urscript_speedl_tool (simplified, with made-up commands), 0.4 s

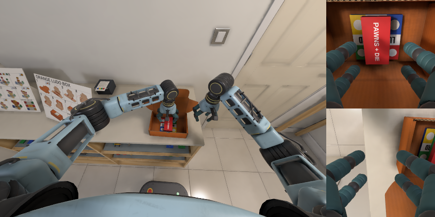R 208 481 322, -2 100 2, -100 -2 2, 40, tips 19 -28 131, 19 28 131, -19 29 131, -19 -28 131. L 25 539 352, 0 100 1, -99 0 10, 59, tips 19 37 131, 19 -38 131, -19 -38 131, -19 38 131. Base. Head 4 52. Camera 1447, 0 79 62, 100 0 0

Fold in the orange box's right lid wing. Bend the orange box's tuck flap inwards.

right: speedl(in_tool([-0.073, -0.025, -0.046, -0.31, -0.30, -0.81]), a=5)
right: rq_move(174)
right: set_thumb([0.000, -0.004, 0.003])
right: set_index([0.000, 0.008, 0.003])
right: set_middle([0.000, 0.005, 0.003])
right: set_ring([0.000, -0.005, 0.003])
left: speedl(in_tool([-0.008, 0.120, -0.177, 0.12, -0.11, 0.31]), a=5)
left: rq_move(173)
left: set_thumb([0.000, -0.012, 0.000])
left: set_index([0.000, 0.016, -0.001])
left: set_middle([0.000, 0.015, -0.001])
left: set_ring([0.000, -0.016, -0.001])
set_base([0.000, 0.000, 0.000])
set_head([0.00, 0.00])
